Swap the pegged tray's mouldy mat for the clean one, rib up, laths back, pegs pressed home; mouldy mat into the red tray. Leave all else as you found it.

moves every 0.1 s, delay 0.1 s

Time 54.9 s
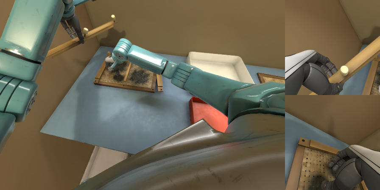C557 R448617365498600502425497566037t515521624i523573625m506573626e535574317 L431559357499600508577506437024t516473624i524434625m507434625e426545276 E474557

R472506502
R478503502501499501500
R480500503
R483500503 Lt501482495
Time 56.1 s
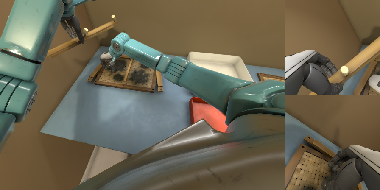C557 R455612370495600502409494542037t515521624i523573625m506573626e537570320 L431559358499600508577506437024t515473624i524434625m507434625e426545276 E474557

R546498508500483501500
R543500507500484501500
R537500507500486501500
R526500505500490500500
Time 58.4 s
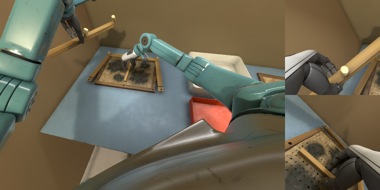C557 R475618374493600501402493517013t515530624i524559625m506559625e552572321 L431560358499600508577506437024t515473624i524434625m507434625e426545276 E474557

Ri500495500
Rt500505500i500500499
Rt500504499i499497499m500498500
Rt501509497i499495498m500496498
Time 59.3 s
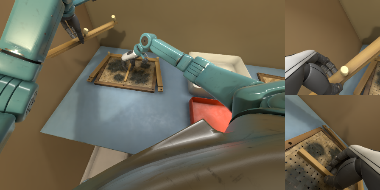C557 R475618374493600501402493517009t515534624i524557626m507558625e552572321 L431559358499600508577506437024t515473624i524434625m507434625e426545276 E474557

hold
R500499499498500500500
R500498498
R499497496498500500500
R499498494
R498498492
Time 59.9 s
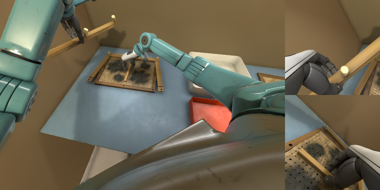C557 R475618372493600498402493518009t515534624i524557626m507558625e552572321 L431560358499600508577506437024t515473624i524434625m507434625e426545276 E474557

R498499492
R499499493
R499499494
hold
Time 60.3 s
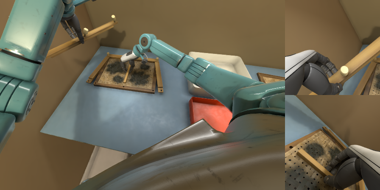C557 R475618370493600498402493518009t515534624i524557626m507558625e554573320 L431559358499600508577506437024t515473624i524434625m507434625e426545276 E474557

hold
hold
R500500497
R499500493
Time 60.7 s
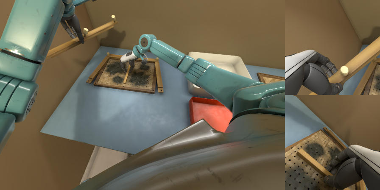C557 R474618368493600498402493518009t515534624i524557626m507558625e554574320 L431560358499600508577506437024t515473624i524434625m507434625e426545276 E474557

R499500489
R498500486
R497500483
R497500481500499500500
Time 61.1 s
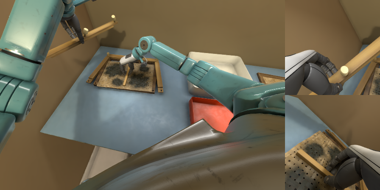C557 R474618363493600499402493518009t515534624i524557626m507558625e557576319 L431560358499600508577506437024t515473624i524434625m507434625e426545276 E474557

R497497481
R498493483
R498485489501499500500
R499478494502499500500
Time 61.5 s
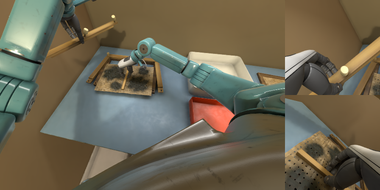C557 R473615356493600499402493516009t515534624i524557626m507558625e560576318 L431559358499600508577506437024t515473624i524434625m507434625e426545276 E474557

R499479497t503514496i499492497
R500485498
R500492499500500500500
hold
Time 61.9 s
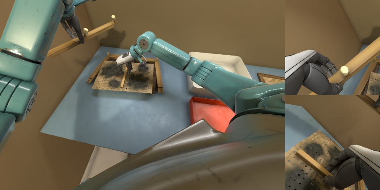C557 R472608355493600501402493516009t515534624i525556626m507558625e561575319 L431559358499600508577506437024t515473624i524434625m507434625e426545276 E474557

hold
hold
R503499496500499500500e506498501
R508497491500498500500
R514493483501496500500
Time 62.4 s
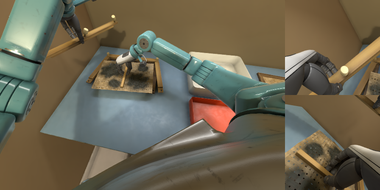C557 R473607354493600500401493515009t515534624i525556626m507558625e563574319 L431559357499600508577506437024t515473624i524434625m507434625e426545276 E474557

R521491476501494500500
R526489469500492499500
R530487466500491499500
R531487464500490500500 L500500500
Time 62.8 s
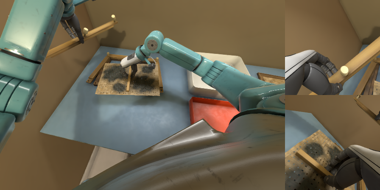C557 R483603343493600501400493506009t515534624i525556626m507558625e576573316 L431559357499600508577506437024t515473624i524434625m507434625e426545276 E474557

R531487463500490500500
R531486463500490499500
R531486464500491499500
R528488468499492499500
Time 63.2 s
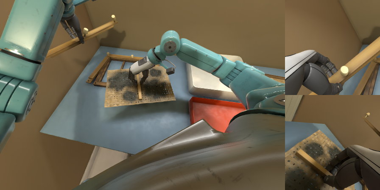C557 R496597328494600502401494491009t515534624i525556626m507558625e591568311 L431559357499600508577506437024t515473624i524434625m507434625e426545276 E474557

R524490472499492499500
R517493480500494500500
R510495488500497500500
R505498495
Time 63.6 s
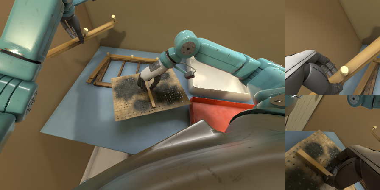C557 R505594317494600501402494482009t515534624i525556626m507558625e599563308 L431559358499600508577506437024t515473624i524434625m507434625e426545276 E474557

hold
Rt504514495
hold
hold
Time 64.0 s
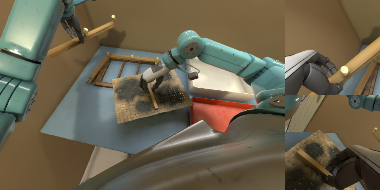C557 R506594317494600501402494482009t516534624i525557626m507558625e599562307 L431559357499600508577506437024t515473624i524434625m507434625e426545276 E474557

hold
hold
B499499499
hold
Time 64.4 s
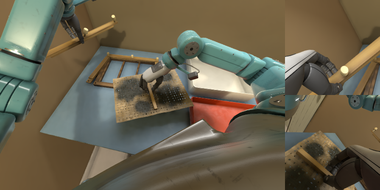C557 R506594317494600501402494482009t516534624i525557626m507558625e600563307 L431559357499600508577506437024t515473624i524434625m507434625e426545276 E474557

R500499499 B499499498
B498498497
B498498497
B498498498
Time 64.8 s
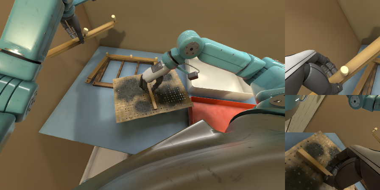C557 R505593316494600501402494482009t516534624i525557626m507558625e599563308 L431559358499600508577506437024t515473624i524434625m507434625e426545276 E474557

B498498497
B497497497
B497497496
B497497496
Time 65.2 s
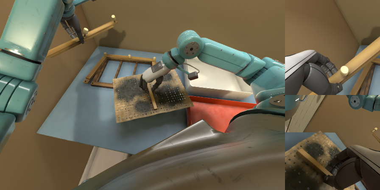C557 R505593316494600501402494482009t516534624i525557626m507558625e599563308 L431559358499600508577506437024t515473624i524434625m507434625e426545276 E474557

B497497496
B497497496
B497496496
B496496495
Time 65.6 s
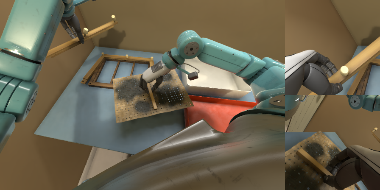C557 R506593316494600501402494482009t516534624i525557626m507558625e599563308 L431559358499600508577506437024t515473624i524434625m507434625e426545276 E474557

B496496495
B496497495
B496497495
R500500500 B497496495
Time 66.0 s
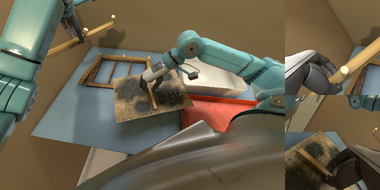C557 R506593316494600501402494482009t516534624i525557626m507558625e599563307 L431559357499600508577506437024t515473624i524434625m507434625e426545276 E474557

B497496495
B496496495
B496496496
B496496496
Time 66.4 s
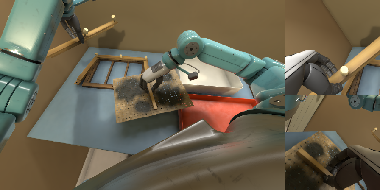C557 R506593316494600501402494482009t516534624i525557626m507558625e599563308 L431559358499600508577506437024t515473624i524434625m507434625e426545276 E474557

B497497495
Rt502514496i497491497 Lt502481494i498509498 B497497495
B497497496
B497497497
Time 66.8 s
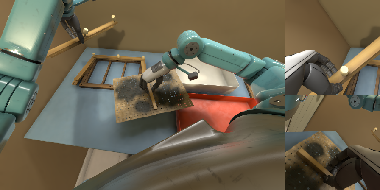C557 R506594316494600501402494482009t516534624i524557626m507558625e599563308 L431559357499600508577506437024t515472624i523434625m507434625e426545276 E474557

B497497497
B497497496
B498498496
B498498497
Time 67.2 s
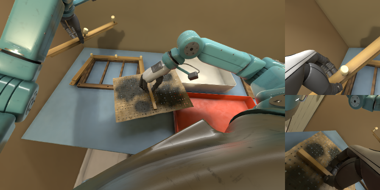C557 R506593316494600501402494482009t516534624i524557626m507558625e599563308 L431559357499600508577506437024t515472624i523434625m507434625e426545276 E474557

B498498498
B498498498
hold
B499499499
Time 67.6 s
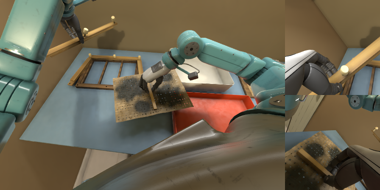C557 R506593316494600501402494482009t516534624i524557626m507558625e599563307 L431559357499600508577506437024t515472624i523434625m507434625e426545276 E474557

hold
B499499499
hold
hold
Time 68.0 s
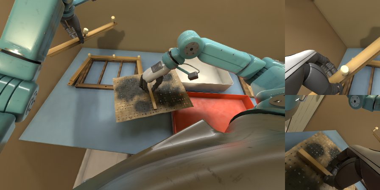C557 R506593316494600501402494482009t516534624i524557626m507558625e599563307 L431559357499600508577506437024t515472624i523434625m507434625e426545276 E474557

hold
B500500499
B499499498
B498498498
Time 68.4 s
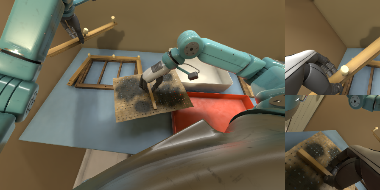C557 R506594316494600501402494482009t516534624i524557626m507558625e600563307 L431559357499600508577506437024t515472624i523434625m507434625e426545276 E474557

B498498498
B498498498
B498498497
B498498497
